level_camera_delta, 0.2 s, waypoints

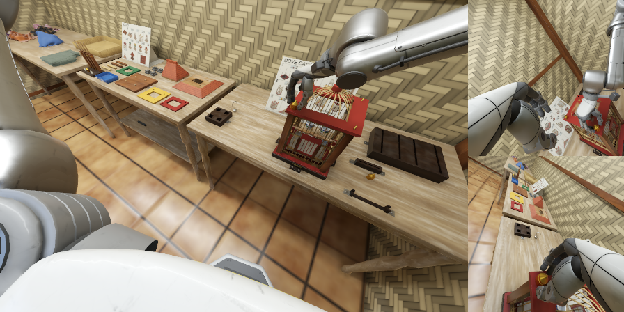R 215 299 492, 1 100 0, -35 1 94, 30, tips 15 27 134, 25 74 135, 7 74 136, -11 43 71. L 37 4 519, 32 94 13, -87 34 -35, 42, tips 14 -22 134, 25 -80 135, 7 -80 135, -11 -80 131. Base. Camera 585, 0 77 64, 100 0 0

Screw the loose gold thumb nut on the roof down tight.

R502500502500434501501t500500500i500501500m500500500r500500500 L500500500500501500501t500499500m500499500r500499500 B499500500
